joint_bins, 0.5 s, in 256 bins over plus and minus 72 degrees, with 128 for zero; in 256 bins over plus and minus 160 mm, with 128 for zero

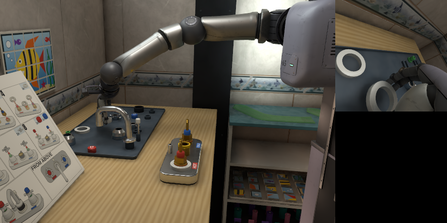R joints 91 20 46 46 84 68 -71, 640 -276 51, 0 0 -100, 27 -96 0, 47, tips 13 9 104, 20 68 105, 5 69 105, -8 34 48. Torso joints 826. Base. Camera 544 786 396, -12 -95 -29, -99 12 1

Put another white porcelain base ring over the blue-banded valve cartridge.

159 141 127 188 126 147 158 102 128 128 128 128 128 128 128 128 128 128 129 127 128 128 128 128
